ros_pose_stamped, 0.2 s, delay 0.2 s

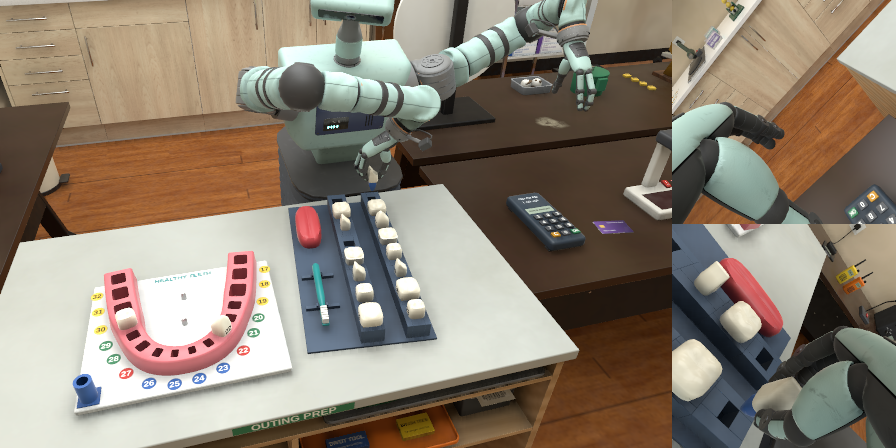R 324 2 103, -12 2 -99, -13 -99 0, 18, tips 13 24 104, 18 54 105, 3 54 105. L 417 415 292, 0 0 -100, -100 0 0, 81, tips 13 10 103, 18 -89 104, 3 -90 105. Base. Camera 1347 -363 733, -79 21 -58, 26 97 0
right_pose: {position: {x: 0.3236, y: 0.0015, z: 0.1028}, orientation: {x: -0.996, y: 0.065, z: 0.060, w: 0.004}}
right_gripper: {position: 0.0182}
right_thumb: {thumb_x: 0.0129, thumb_y: 0.0236, thumb_z: 0.1041}
right_index: {index_x: 0.0181, index_y: 0.0545, index_z: 0.1046}
right_middle: {middle_x: 0.0034, middle_y: 0.0542, middle_z: 0.1052}
left_pose: {position: {x: 0.4169, y: 0.4151, z: 0.2924}, orientation: {x: 0.707, y: -0.707, z: -0.001, w: 0.001}}
left_gripper: {position: 0.0806}
left_thumb: {thumb_x: 0.0127, thumb_y: 0.0103, thumb_z: 0.1033}
left_index: {index_x: 0.0178, index_y: -0.0890, index_z: 0.1043}
left_middle: {middle_x: 0.0035, middle_y: -0.0895, middle_z: 0.1052}
base: {forward: 0.0000, left: 0.0000, turn_left: 0.000}

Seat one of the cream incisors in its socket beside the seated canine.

right_pose: {position: {x: 0.3555, y: -0.0336, z: 0.1430}, orientation: {x: -0.970, y: 0.236, z: 0.058, w: 0.013}}
right_gripper: {position: 0.0034}
right_thumb: {thumb_x: 0.0138, thumb_y: 0.0386, thumb_z: 0.0996}
right_index: {index_x: 0.0176, index_y: 0.0463, index_z: 0.1022}
right_middle: {middle_x: 0.0036, middle_y: 0.0486, middle_z: 0.1033}
left_pose: {position: {x: 0.4167, y: 0.4149, z: 0.2925}, orientation: {x: 0.707, y: -0.707, z: -0.001, w: 0.001}}
